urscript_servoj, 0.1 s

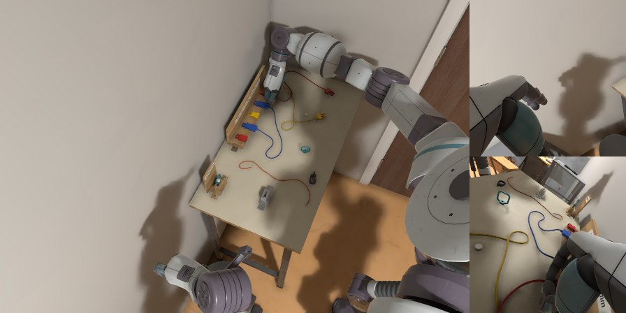R joints 63 52 -31 50 95 -93 -104, 682 -606 810, 2 0 -100, 3 100 0, 0, tips 28 46 130, 28 70 134, 9 53 89. L joints 64 56 -26 139 54 -104 54, 551 241 1130, 0 0 -100, -100 0 0, 119, tips 21 14 152, 30 -130 154, 6 -130 154. Torso joints 494. Base. Camera 314 371 2130, 26 -43 -87, -90 -44 -5
servoj([1.0944, 0.9124, -0.5475, 0.8788, 1.6536, -1.6223, -1.8228]) # right
rq_move(255) # right
set_thumb([0.028, 0.046, 0.130]) # right
set_index([0.028, 0.070, 0.134]) # right
set_middle([0.009, 0.053, 0.089]) # right
servoj([1.1092, 0.9713, -0.4516, 2.4344, 0.9386, -1.8231, 0.9506]) # left
rq_move(0) # left
set_thumb([0.021, 0.014, 0.152]) # left
set_index([0.030, -0.130, 0.154]) # left
set_middle([0.006, -0.130, 0.154]) # left
set_torso([0.494])
set_base([0.000, 0.000, 0.0000])

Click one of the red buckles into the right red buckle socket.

servoj([1.0720, 0.9330, -0.5345, 0.9206, 1.6688, -1.6268, -1.7950]) # right
set_thumb([0.028, 0.043, 0.131]) # right
set_index([0.028, 0.073, 0.135]) # right
servoj([1.1092, 0.9718, -0.4511, 2.4357, 0.9390, -1.8236, 0.9511]) # left
set_base([0.000, 0.000, 0.0002])
